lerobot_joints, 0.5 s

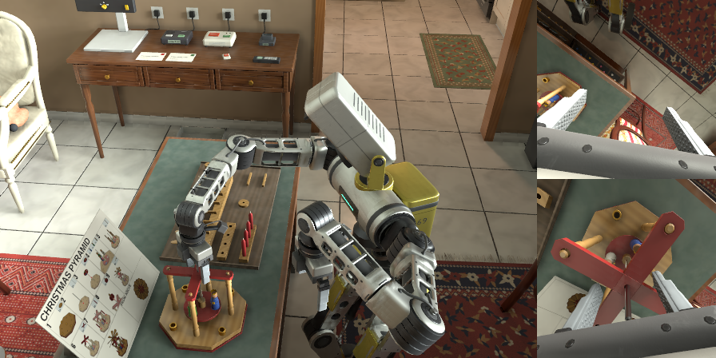R joints 100 13 -100 66 102 -86 32, 535 -55 996, 0 0 -100, -34 94 0, 72. L joints 117 60 -80 122 -60 110 -112, 311 230 1150, 0 0 -100, 0 100 0, 110. Torso joints 419. Base. Camera 657 1003 2097, -24 -76 -60, -95 32 -2
{"right_j1.pos": 99.7, "right_j2.pos": 12.7, "right_j3.pos": -100.4, "right_j4.pos": 65.5, "right_j5.pos": 102.0, "right_j6.pos": -86.4, "right_j7.pos": 31.9, "right_grip.pos": 65, "left_j1.pos": 116.6, "left_j2.pos": 60.3, "left_j3.pos": -79.6, "left_j4.pos": 121.7, "left_j5.pos": -59.6, "left_j6.pos": 110.2, "left_j7.pos": -111.8, "left_grip.pos": 100, "t1.pos": 419.0, "forward.pos": 0.0, "left.pos": 0.0, "turn_left.pos": 0.0}

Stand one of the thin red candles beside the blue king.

{"right_j1.pos": 105.1, "right_j2.pos": 24.7, "right_j3.pos": -99.5, "right_j4.pos": 82.2, "right_j5.pos": 102.3, "right_j6.pos": -85.8, "right_j7.pos": 30.9, "right_grip.pos": 58, "left_j1.pos": 116.7, "left_j2.pos": 60.2, "left_j3.pos": -79.6, "left_j4.pos": 121.7, "left_j5.pos": -59.6, "left_j6.pos": 110.3, "left_j7.pos": -111.7, "left_grip.pos": 100, "t1.pos": 418.7, "forward.pos": -0.2, "left.pos": 0.0, "turn_left.pos": 0.0}
